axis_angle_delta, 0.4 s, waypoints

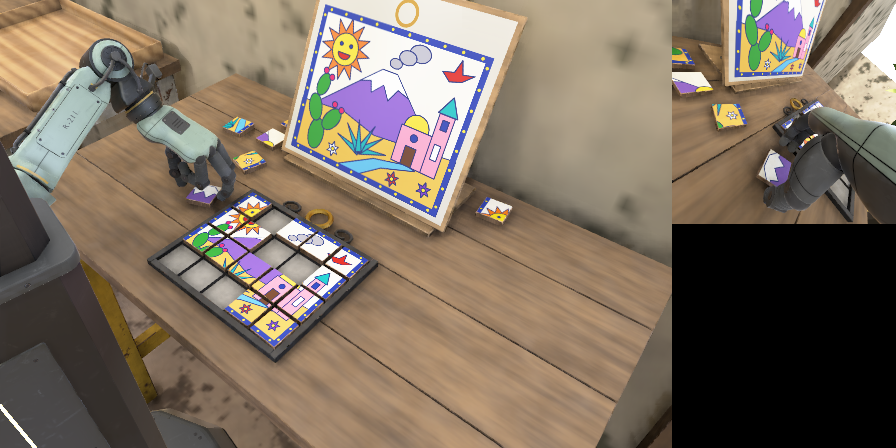R 160 -406 34, 0 0 -100, -86 -52 0, 72, tips 20 11 149, 30 102 150, 9 102 150, -13 48 80. Base. Camera -623 -89 674, 57 -47 -68, -64 -77 0

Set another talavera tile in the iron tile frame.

position: 0.0 0.1 -1.8; rotation: 0.05 -0.06 1.00 0.4; gripper: 4.1; thumb: 0.0 1.7 0.0; index: 0.0 -1.4 0.0; middle: 0.0 -1.5 0.0; ring: 0.0 0.0 0.0
base: 0.0 0.0 0.0
